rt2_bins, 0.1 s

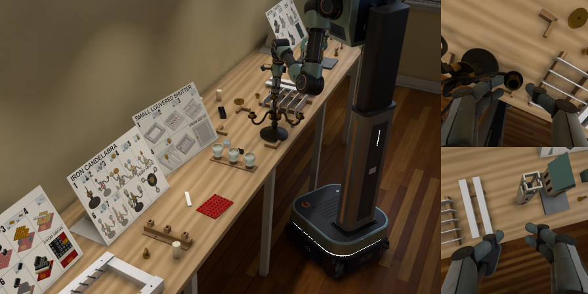R 465 -216 279, 35 2 -94, 32 -94 10, 35, tips 0 -26 146, 12 26 147, -12 25 146. L 270 293 179, 3 5 -100, 81 -58 0, 35, tips 0 27 146, 12 -26 146, -12 -26 146. Base. Camera -1657 1853 1424, 71 -46 -54, -54 -84 0

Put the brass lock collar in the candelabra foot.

0 128 128 128 128 128 128 185 128 128 128 128 128 128 128 128 128 138 129 136 130 118 121 184 128 128 128 128 128 128 128 128 128 128 128 128
